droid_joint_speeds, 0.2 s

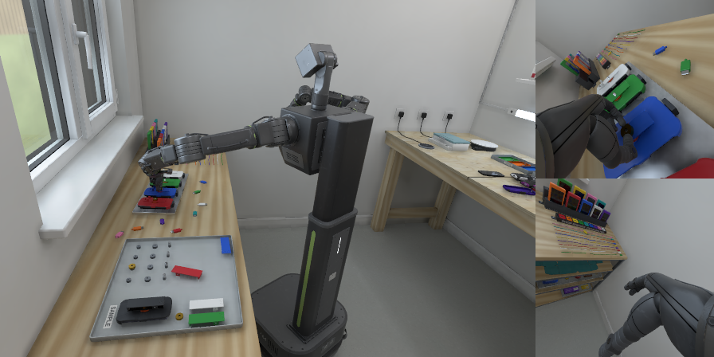R joints 101 73 -90 126 69 -75 56, 481 -266 1083, 0 -1 -100, 100 0 0, 81, tips 13 -11 103, 20 90 104, 5 89 105, -8 34 55, -18 33 50. L joints 64 73 -90 70 126 -39 -60, 510 478 844, -1 0 -100, -84 55 1, 7, tips 14 -25 90, 15 -53 92, 6 -37 60, -8 -35 54, -18 -33 49. Torso joints 739. Base. Camera -749 980 1525, 67 -62 -42, -65 -76 8

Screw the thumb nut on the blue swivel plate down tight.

[0.00, 0.00, 0.00, 0.00, 0.00, 0.00, 0.00, 0.01, 0.000, 0.000, 0.000, 0.000, 0.000, 0.000, 0.000, 0.000, 0.000, 0.000, 0.000, 0.000, 0.000, 0.000, 0.000, 0.00, 0.00, 0.00, 0.00, 0.00, 0.00, 0.00, 1.00, -0.012, -0.005, 0.000, 0.013, 0.008, 0.001, 0.000, 0.000, 0.000, 0.000, 0.000, 0.000, 0.000, 0.000, 0.000, 0.000, 0.000, 0.000, 0.00]
